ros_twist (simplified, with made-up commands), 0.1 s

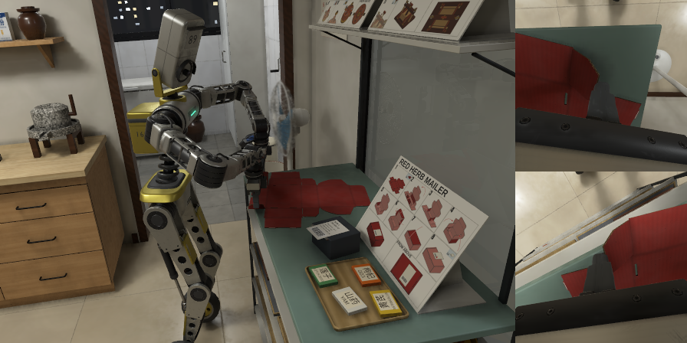R 352 -144 51, 0 6 -100, 0 100 6, 0. L 351 187 50, 0 -5 -100, 0 100 -5, 0. Base. Camera 511 -1474 754, -10 92 -39, 99 9 -6

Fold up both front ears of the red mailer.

right_twist: {linear: {x: 0.007, y: 0.081, z: 0.018}, angular: {x: 0.03, y: 0.02, z: 0.00}}
right_gripper: {position: 0.001}
left_twist: {linear: {x: 0.001, y: -0.088, z: 0.023}, angular: {x: 0.00, y: 0.00, z: 0.00}}
left_gripper: {position: 0.000}
cmd_vel: {linear: {x: 0.000, y: 0.000}, angular: {z: 0.00}}
